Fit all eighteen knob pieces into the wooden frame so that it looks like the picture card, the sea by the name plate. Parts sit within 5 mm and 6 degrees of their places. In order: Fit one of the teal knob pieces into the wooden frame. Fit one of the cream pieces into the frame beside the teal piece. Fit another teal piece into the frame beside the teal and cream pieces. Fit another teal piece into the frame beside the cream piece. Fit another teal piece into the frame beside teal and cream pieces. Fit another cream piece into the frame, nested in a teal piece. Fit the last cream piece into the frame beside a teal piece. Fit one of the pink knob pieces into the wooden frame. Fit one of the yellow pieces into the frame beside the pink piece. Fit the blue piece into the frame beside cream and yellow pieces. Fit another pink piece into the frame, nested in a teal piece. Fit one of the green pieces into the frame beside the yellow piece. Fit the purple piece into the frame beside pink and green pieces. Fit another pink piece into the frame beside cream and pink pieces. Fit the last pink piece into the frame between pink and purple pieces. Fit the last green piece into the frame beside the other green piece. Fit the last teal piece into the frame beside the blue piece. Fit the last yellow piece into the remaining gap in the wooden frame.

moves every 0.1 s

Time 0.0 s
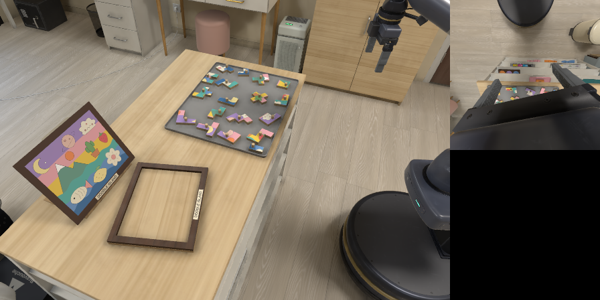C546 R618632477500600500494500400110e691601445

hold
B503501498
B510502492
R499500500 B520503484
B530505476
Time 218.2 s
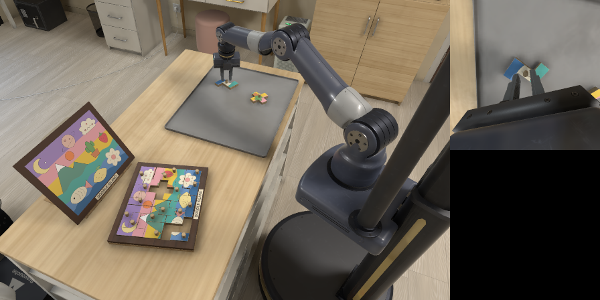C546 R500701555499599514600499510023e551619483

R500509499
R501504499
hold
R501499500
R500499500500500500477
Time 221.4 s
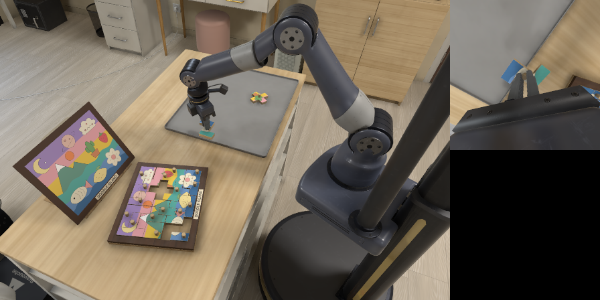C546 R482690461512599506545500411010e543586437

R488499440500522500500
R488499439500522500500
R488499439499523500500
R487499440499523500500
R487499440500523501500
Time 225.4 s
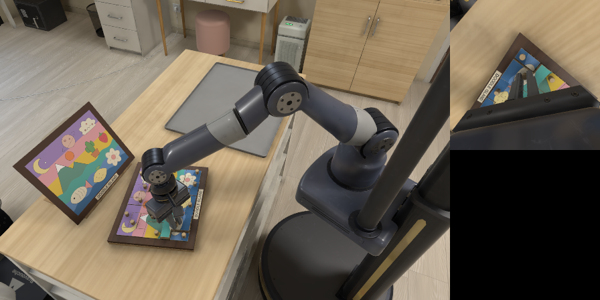C546 R464699369509599491434499425010e530600396

R501502500
R501503500
R501504500
R501504500
R501503500
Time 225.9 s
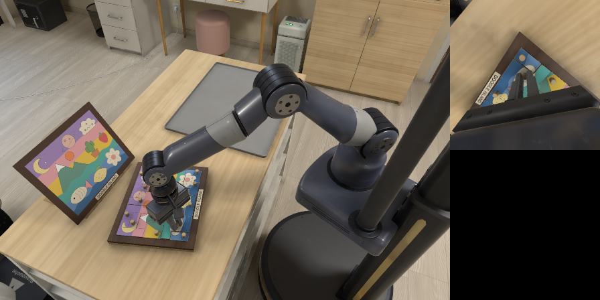C546 R464701369509599491434499425010e529601395

R501502500
R501501501
hold
hold
R501501500500500500513
hold
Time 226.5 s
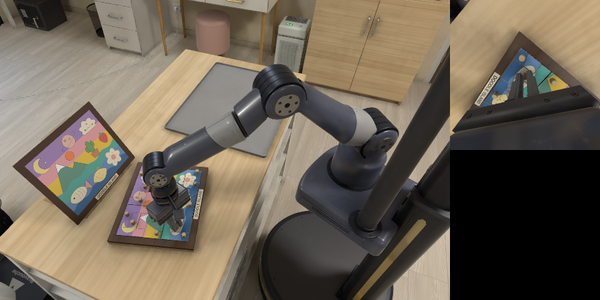C546 R464702369509599491434500425014e529601395

hold
hold
hold
hold
R501495501
R501489501
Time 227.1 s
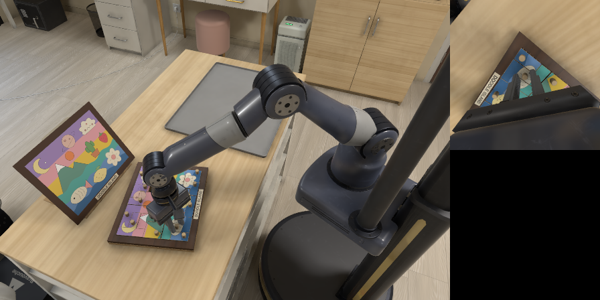C546 R464701369509599491434499425023e529601395

R501482502
R502477504
R507477512
R512480523500499500500
R518487536501498500500
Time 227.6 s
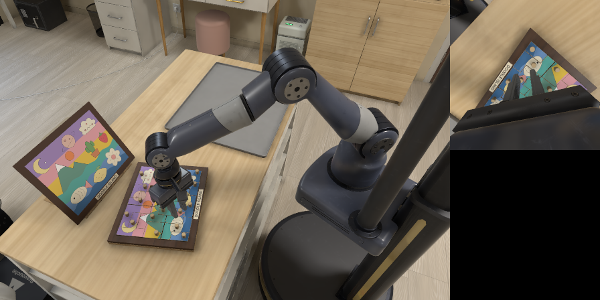C546 R468690377509599491434499425023e534594399

R522494545501498501500
R525497551501498501500
R527499554501498501500
R528499556501498501500
R528499557501498501500
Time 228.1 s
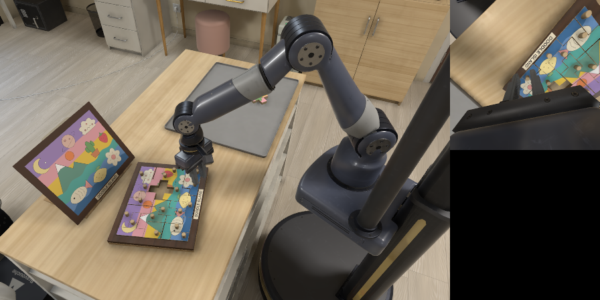C546 R481690406507599493437499422023e544582412

R527499555501498501500
R528500555502497500500
R528499557502497500500
R528499557501498501500
R527499556501498501500
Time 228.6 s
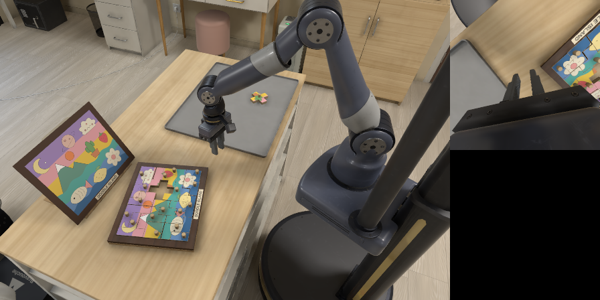C546 R495690437506600495441499419023e553576426

R528499557502498501500
R527500555502498501500
R527499556501498501500
R527499555501498501500
R528500556501497501500
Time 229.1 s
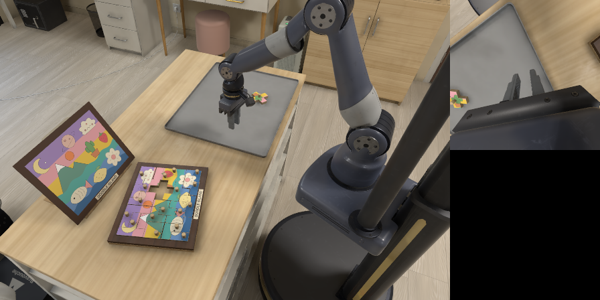C546 R509690469504600496444499417023e560574439

R528500557502497501500
R526500556502498501500
R526499555501498501500
R527499556501498501500
R527500556502498501500
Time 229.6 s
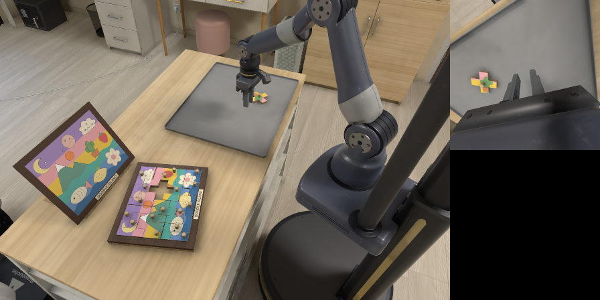C546 R523690500502600498448499414023e566577453

R527502556502498501500
R525506552501498501500
R524510549501498501500
R519513539
R513514527501499500500
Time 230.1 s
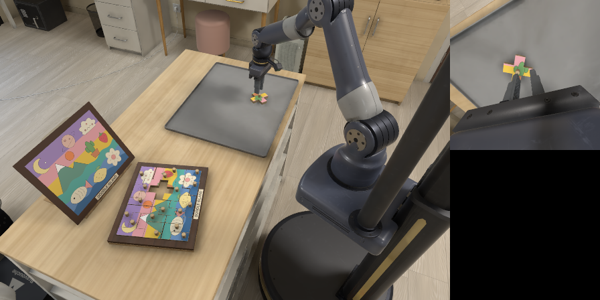C546 R534695526500600499451499413023e570584468

R507511515
R503507506
R501503501
R501501500501500500500
hold
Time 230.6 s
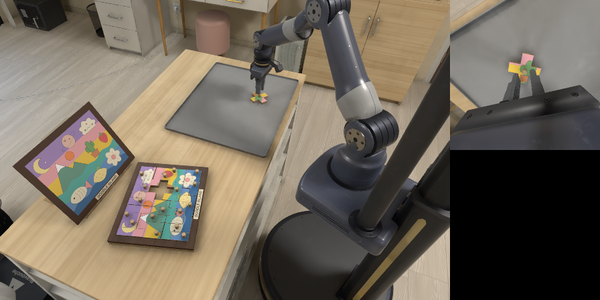C546 R536698529500600500452500413023e570587472

hold
hold
hold
R500499499
R500499498
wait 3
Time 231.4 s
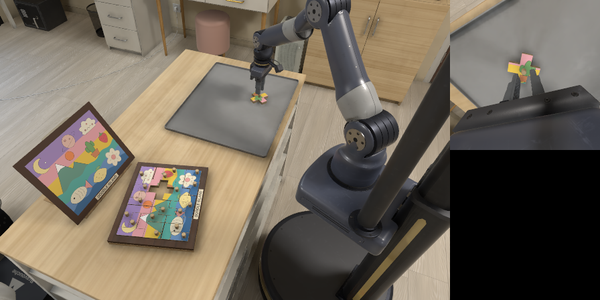C546 R535698528500600500452500413023e570587471

R501505500
R501510500500499500500
R501512500
R501512500
R501509499
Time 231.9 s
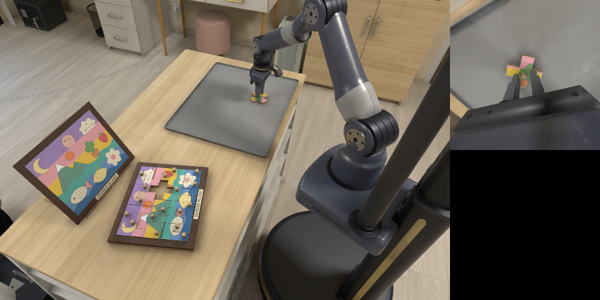C546 R536703528500600500452500412023e569590473

R501504500
R500501500
hold
R501499499500500500477
R501499499
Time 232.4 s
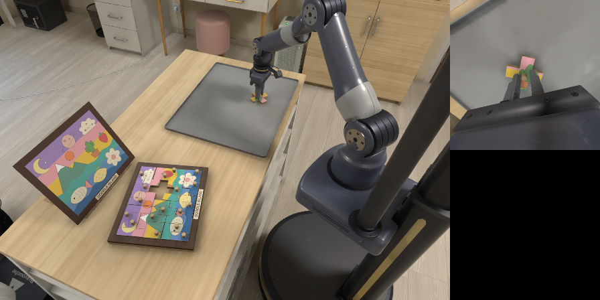C546 R536704529500600500452500412017e569590474

hold
hold
hold
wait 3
R501495500
R500489499
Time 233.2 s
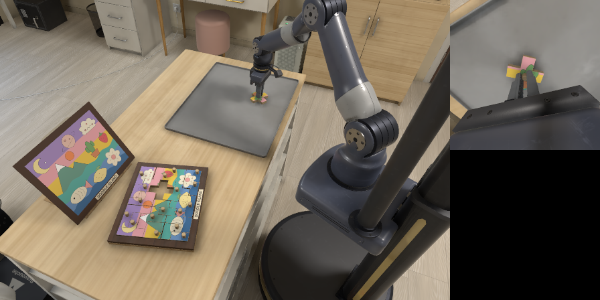C546 R536703529500600500452500412010e569590474

R499480498500501500500
R498474496500502500500
R493474488500506500500
R485477478500511500500
R476485467500516500500
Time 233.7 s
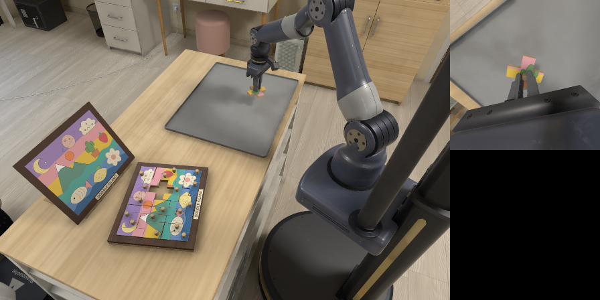C546 R531691522500600500442500419010e570583466

R470493458500521500500
R465498451500525500500
R463499448500526500500
R463499448500526500500
R462500447499527501500
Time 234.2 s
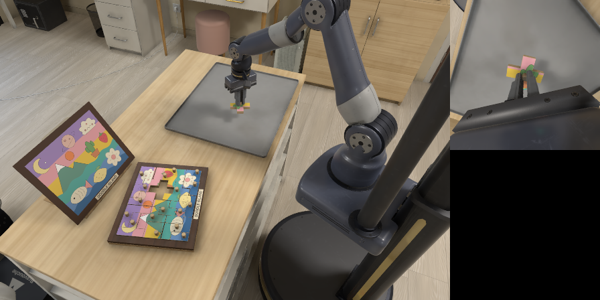C546 R511690494501600501411501454010e562579453

R462500448499528501500
R462499449500527501500
R463499449500526500500
R462499448500527500500
R462499448500527501500
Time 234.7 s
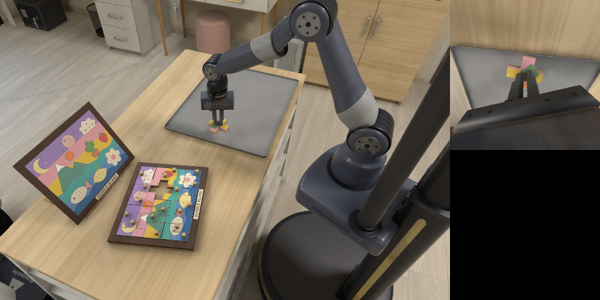C546 R491690465501600501400501504010e553579440

R463500448499527501500
R463500449499527501500
R463499450500527501500
R462499448500527500500
R462499448500527500500
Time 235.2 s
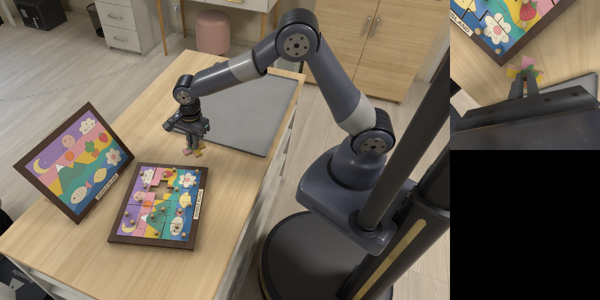C546 R470690436501600501415500552010e542585427

R463500448500527501500
R464501449500527501500
R465503453499525501500
R467506456499523501500
R474508464500519500500
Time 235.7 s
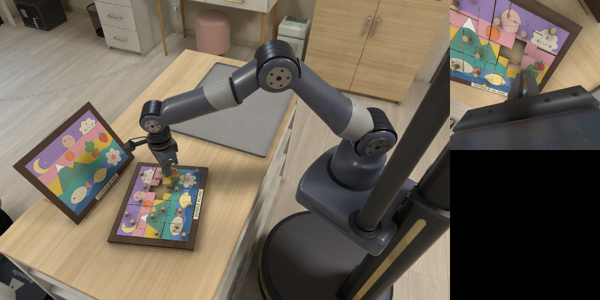C546 R452692409500600500448500585010e530597414

R482508474500514500500
R490506485500508501500
R497503495500503501500
R500501499
R501500500
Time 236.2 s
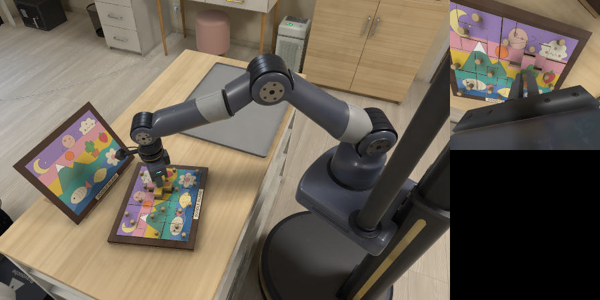C546 R448695403500600501457499590010e525603410

hold
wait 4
R502498501
hold
R501499501
hold
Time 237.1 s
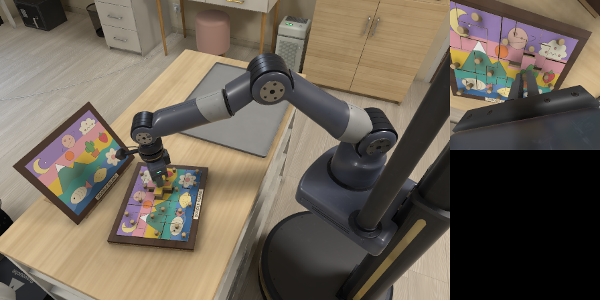C546 R448695404500600501457499590010e526603410

hold
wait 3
R501500500502501500500
R501502500505501500500
R502504500508501499500
R501504500509501499500
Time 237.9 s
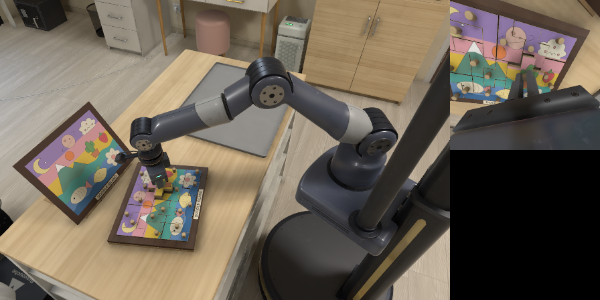C546 R448696404501600509458492591010e525604408

R501504500507501500500
R501505500504501500500
R501504501
R501504500
hold
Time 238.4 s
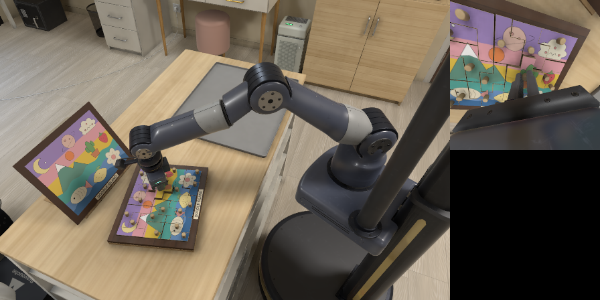C546 R448699403501599514459487590010e524607406

R501501499
hold
R501499499
R501499499498500501500
R501499500494500501500
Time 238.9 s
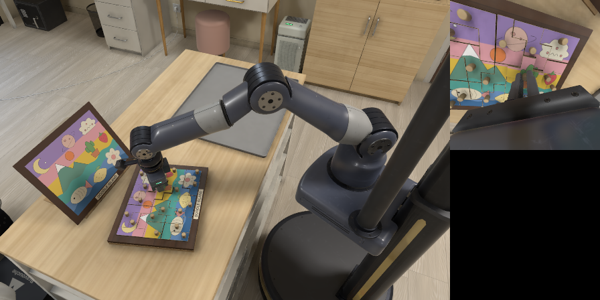C546 R448700403500599512459489591010e524607406

R501499502491500501500
R501500502491500501500
R501501501493500501500
R501502501497500501500
R501502500
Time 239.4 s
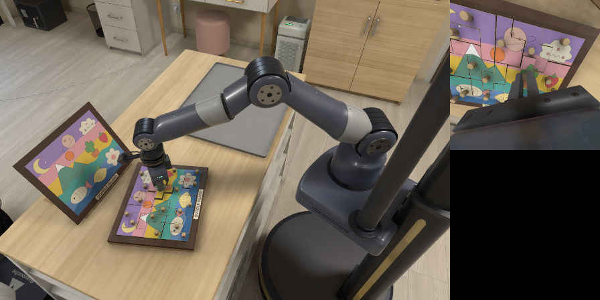C546 R448701404499600501459499591010e524605410

R501503499
R501503500
R501502500
R502502500
hold
hold
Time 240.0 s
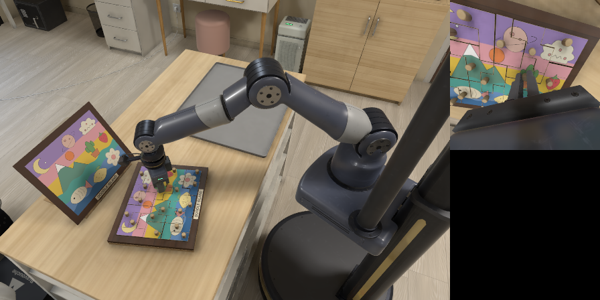C546 R448702403499600501459499591010e524606410

R501499500
hold
hold
hold
R501499500500500500512
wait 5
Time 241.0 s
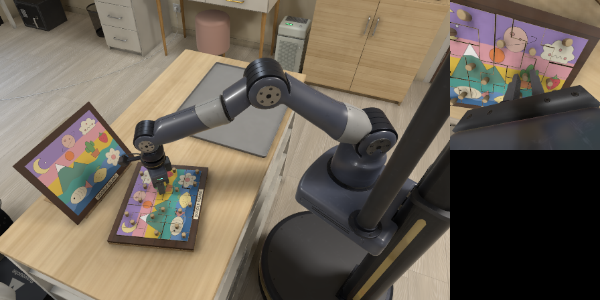C546 R448702403499600501459499591022e524606410

R501497500
R502494501499500500500
R501487501
R502481500500500500537
R505476500
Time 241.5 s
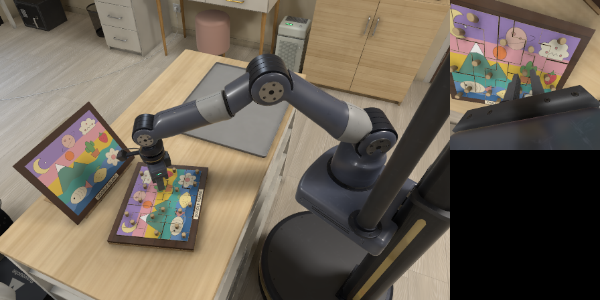C546 R448696404500600500459500591027e525604410

R510473500
R518472501
R527473501
R536472502
R541472502
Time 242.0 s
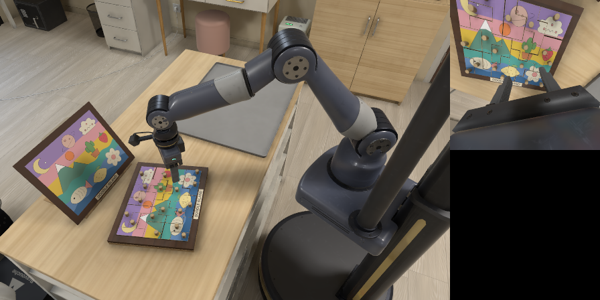C546 R461681405499600500459499591059e537589411

R542472502
R542472502500500499500
R536476502
R531479502
R521485502
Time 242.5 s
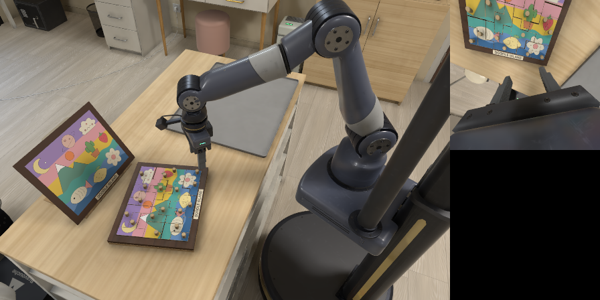C546 R481668406499600500459500591059e556574412

R513490501
R507496500
R503498500
hold
hold
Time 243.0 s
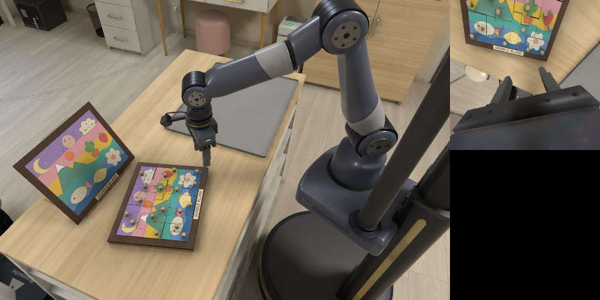C546 R483667406500600500459500591059e559572413

hold
hold
hold
hold
hold
